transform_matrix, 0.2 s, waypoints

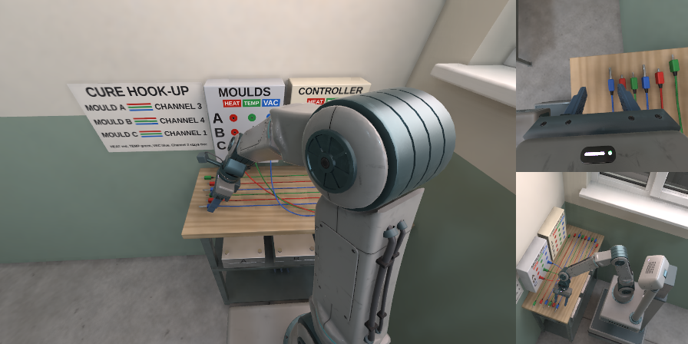R 426 269 62, -1 50 -87, 100 0 -1, 57. Base. Camera 8 146 539, 76 -4 -65, -6 -100 0
matrix: 0.009 1.000 -0.006 0.426 0.868 -0.005 0.496 0.269 0.496 -0.010 -0.868 0.062; gripper: 0.057
base: 0.000 0.000 0.000

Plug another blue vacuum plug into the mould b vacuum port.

matrix: 0.013 1.000 -0.004 0.426 0.868 -0.009 0.496 0.278 0.496 -0.010 -0.868 0.025
